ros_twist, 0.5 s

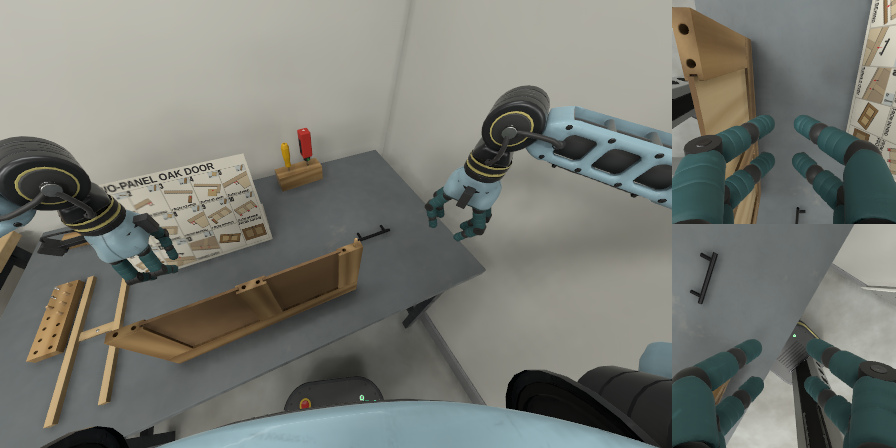R 399 -277 299, -1 1 -100, -71 -71 0, 36, tips 19 -26 131, 19 26 131, -19 26 131, -19 -26 131. L 372 305 281, 1 -1 -100, 95 30 1, 15, tips 19 16 131, 19 -15 131, -19 -16 131, -19 15 131. Base. Camera 128 -8 667, 62 -7 -78, -10 -99 0

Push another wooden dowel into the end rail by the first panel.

right_twist: {linear: {x: 0.000, y: 0.001, z: 0.000}, angular: {x: 0.00, y: 0.00, z: 0.00}}
right_gripper: {position: 0.036}
right_thumb: {thumb_x: 0.000, thumb_y: 0.000, thumb_z: 0.000}
right_index: {index_x: 0.000, index_y: 0.000, index_z: 0.000}
right_middle: {middle_x: 0.000, middle_y: 0.000, middle_z: 0.000}
right_ring: {ring_x: 0.000, ring_y: 0.000, ring_z: 0.000}
left_twist: {linear: {x: -0.018, y: 0.279, z: -0.005}, angular: {x: -0.01, y: 0.01, z: -0.02}}
left_gripper: {position: 0.016}
left_thumb: {thumb_x: 0.000, thumb_y: 0.000, thumb_z: 0.000}
left_index: {index_x: 0.000, index_y: 0.000, index_z: 0.000}
left_middle: {middle_x: 0.000, middle_y: 0.000, middle_z: 0.000}
left_ring: {ring_x: 0.000, ring_y: 0.000, ring_z: 0.000}
cmd_vel: {linear: {x: 0.000, y: 0.000}, angular: {z: 0.000}}
